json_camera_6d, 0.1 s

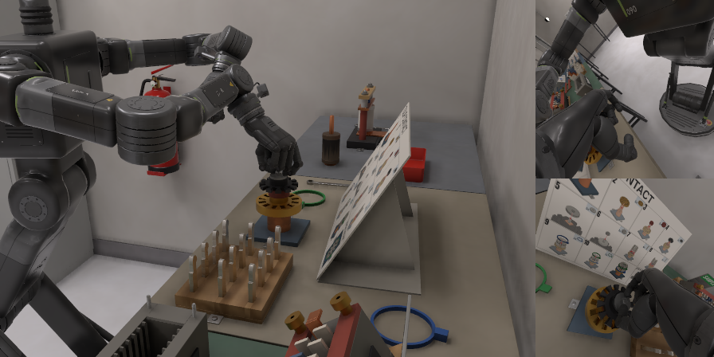R 25 -4 1114, 1 94 35, 88 16 -45, 7, tips 17 31 106, 18 61 108, 6 44 65, -9 41 58, -22 40 53. L -151 -127 1262, 1 93 36, 55 -30 78, 29, tips 16 -16 107, 16 -78 108, 6 -43 74, -10 -40 66, -21 -39 59. Base. Camera 1430, -1 -93 -36
{"right": {"position": [0.025, -0.004, 1.114], "rotation": [0.481, -0.312, 0.819, 0.877, 0.161, -0.453], "gripper": 0.007, "thumb": [0.017, 0.031, 0.106], "index": [0.018, 0.061, 0.108], "middle": [0.006, 0.044, 0.065], "ring": [-0.009, 0.041, 0.058], "little": [-0.022, 0.040, 0.053]}, "left": {"position": [-0.151, -0.127, 1.262], "rotation": [-0.834, -0.185, 0.520, 0.552, -0.305, 0.776], "gripper": 0.029, "thumb": [0.016, -0.016, 0.107], "index": [0.016, -0.078, 0.108], "middle": [0.006, -0.043, 0.074], "ring": [-0.010, -0.040, 0.066], "little": [-0.021, -0.039, 0.059]}, "base": [0.000, 0.000, 0.000]}

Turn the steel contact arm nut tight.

{"right": {"position": [0.026, -0.004, 1.114], "rotation": [0.379, -0.327, 0.866, 0.925, 0.125, -0.358], "gripper": 0.006, "thumb": [0.017, 0.031, 0.106], "index": [0.018, 0.062, 0.108], "middle": [0.006, 0.044, 0.070], "ring": [-0.010, 0.041, 0.061], "little": [-0.021, 0.040, 0.055]}, "left": {"position": [-0.151, -0.127, 1.262], "rotation": [-0.834, -0.186, 0.520, 0.552, -0.305, 0.776], "gripper": 0.030, "thumb": [0.016, -0.016, 0.107], "index": [0.016, -0.078, 0.108], "middle": [0.006, -0.043, 0.073], "ring": [-0.010, -0.040, 0.066], "little": [-0.021, -0.039, 0.060]}, "base": [0.000, 0.000, 0.000]}
